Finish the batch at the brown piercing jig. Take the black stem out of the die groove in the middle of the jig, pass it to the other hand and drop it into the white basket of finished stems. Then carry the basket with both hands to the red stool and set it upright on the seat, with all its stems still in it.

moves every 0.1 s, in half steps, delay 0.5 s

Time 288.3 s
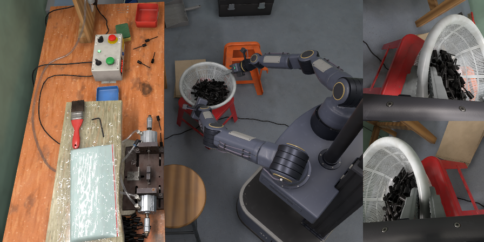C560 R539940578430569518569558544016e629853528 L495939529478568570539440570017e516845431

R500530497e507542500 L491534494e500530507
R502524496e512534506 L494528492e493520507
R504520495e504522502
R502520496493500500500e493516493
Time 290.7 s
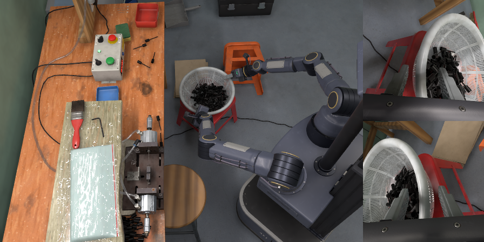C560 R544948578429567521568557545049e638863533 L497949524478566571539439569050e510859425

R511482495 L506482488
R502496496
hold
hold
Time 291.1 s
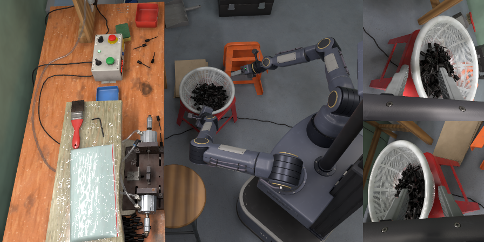C560 R554935574429568521568557545049e650846539 L502936515478566571540439569050e501848415

hold
hold
R499498498 L500500500
R497498500 L499500498
hold
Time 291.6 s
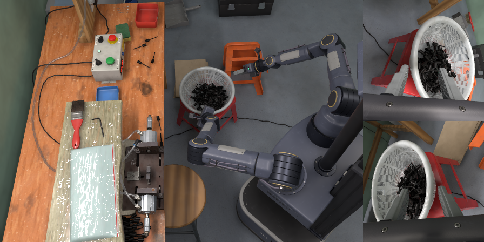C560 R556932573429568521568557545049e653841540 L503933513478567571540439569050e499844413

hold
hold
hold
hold
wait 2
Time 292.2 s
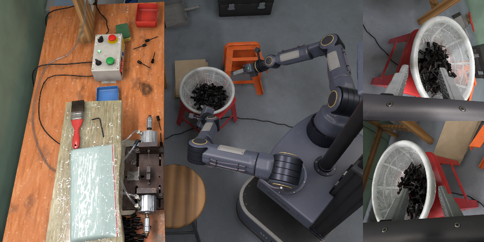C560 R555932573429568521568557545049e653841540 L503933513478567571540439569050e499844413

hold
hold
hold
hold
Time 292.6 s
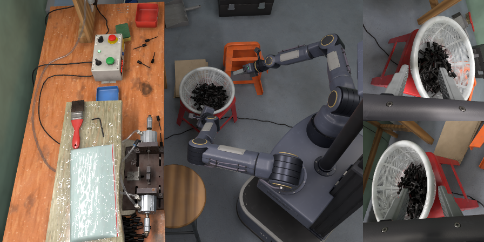C560 R555932573429568521568557545049e653841540 L503933513478567571540439569050e499844413

hold
hold
hold
hold
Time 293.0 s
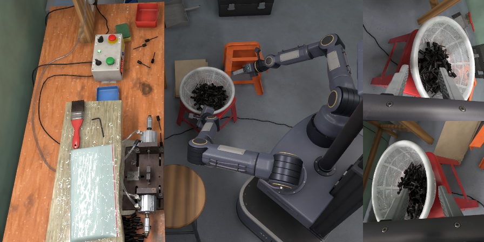C560 R555932573429568521568557545049e653841540 L503933513478567571540439569050e499844413

done
